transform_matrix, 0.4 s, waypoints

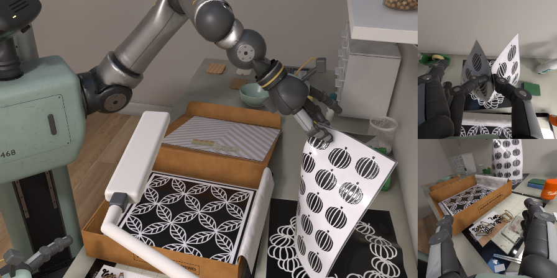R 556 -15 125, -5 97 -22, 99 3 -10, 126, tips 0 -75 145, 23 74 147, 0 74 147, -23 74 147. L 636 498 304, 54 51 -67, 68 -73 0, 0, tips 0 13 144, 23 -77 145, 0 -5 144, -23 -77 145. Camera 1146 -97 766, -72 44 -54, 52 85 1
right matrix: 0.092 0.995 -0.048 0.556 0.228 0.026 0.973 -0.015 0.969 -0.100 -0.224 0.125; gripper: 0.126; thumb: 0.000 -0.075 0.145; index: 0.023 0.074 0.147; middle: 0.000 0.074 0.147; ring: -0.023 0.074 0.147
left matrix: 0.490 0.682 0.542 0.636 0.459 -0.731 0.505 0.498 0.741 0.001 -0.671 0.304; gripper: 0.000; thumb: 0.000 0.013 0.144; index: 0.023 -0.077 0.145; middle: 0.000 -0.005 0.144; ring: -0.023 -0.077 0.145

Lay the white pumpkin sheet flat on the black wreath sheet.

right matrix: 0.091 0.995 -0.048 0.557 0.227 0.026 0.974 -0.015 0.970 -0.099 -0.223 0.125
left matrix: 0.498 0.712 0.495 0.717 0.506 -0.702 0.501 0.582 0.704 0.002 -0.710 0.194; thumb: 0.000 -0.001 0.138; middle: 0.000 0.011 0.136
